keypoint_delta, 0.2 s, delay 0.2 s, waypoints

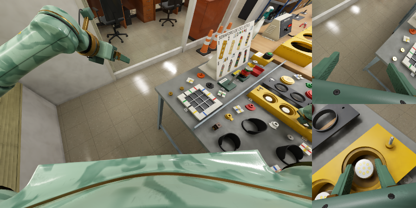R 839 546 219, 66 75 6, 8 1 -100, 44. L -169 269 403, 28 73 63, 92 0 -40, 98. Base. Camera 586, 0 85 53, 100 0 0

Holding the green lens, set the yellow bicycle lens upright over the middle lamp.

R502500501500501498500500498 L500500501 B500500500
